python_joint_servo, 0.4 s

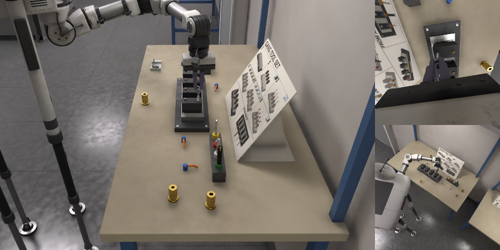R joints 2 103 92 87 78 89 22, 635 -405 1012, 1 0 -100, -93 36 -1, 11. Torso joints 676. Base. Camera 122 -1378 1610, 35 74 -57, 90 -44 0
arm.servo_j([0.031, 1.798, 1.606, 1.523, 1.353, 1.546, 0.387])
arm.gripper.move(0.011)
torso.move(0.676)
base.move(0.000, 0.000, 0.000)

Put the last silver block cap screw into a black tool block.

arm.servo_j([0.031, 1.757, 1.646, 1.539, 1.392, 1.503, 0.377])
arm.gripper.move(0.000)
